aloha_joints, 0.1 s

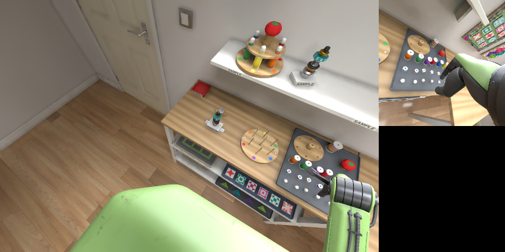R joints -3 29 118 -90 36, 433 -353 183, -9 -15 -98, 86 -51 0, 14, tips 15 26 124, 15 66 126, 6 43 74, -10 40 66. Torso joints 870. Base. Camera 109 35 789, 44 26 -86, 51 -86 0
[-0.047, 0.511, 2.065, -1.565, 0.626, 0.14, 0.015, 0.026, 0.124, 0.015, 0.066, 0.126, 0.006, 0.043, 0.074, -0.010, 0.040, 0.066, 0.870, 0.000, 0.000, 0.000]

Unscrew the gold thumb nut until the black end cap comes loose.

[-0.050, 0.512, 2.067, -1.563, 0.628, 0.14, 0.015, 0.026, 0.124, 0.015, 0.067, 0.126, 0.007, 0.043, 0.074, -0.010, 0.040, 0.066, 0.870, -0.046, -0.002, 0.107]
